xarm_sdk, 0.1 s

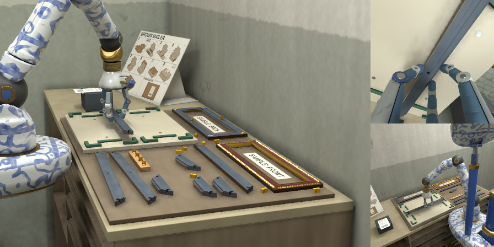R 401 233 74, 0 1 -100, -100 0 0, 39, tips 0 -28 152, 24 14 152, -24 13 153. Base. Camera 28 -1766 554, 29 92 -25, 95 -30 0
arm.set_servo_cartesian([401.0, 232.8, 73.5, -179.9, 0.6, -89.9])
arm.set_gripper_position(233)
arm.move_thumb(0.0, -27.7, 152.5)
arm.move_index(23.6, 14.1, 152.1)
arm.move_middle(-23.9, 13.5, 152.5)
base.move(0.0, 0.0, 0.0)

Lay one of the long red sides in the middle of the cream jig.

arm.set_servo_cartesian([400.1, 232.4, 68.3, -180.1, -0.1, -89.9])
arm.set_gripper_position(144)
arm.move_thumb(0.0, -18.0, 149.7)
arm.move_index(21.9, 7.4, 151.0)
arm.move_middle(-21.7, 6.3, 151.2)
base.move(0.1, 0.1, 0.0)
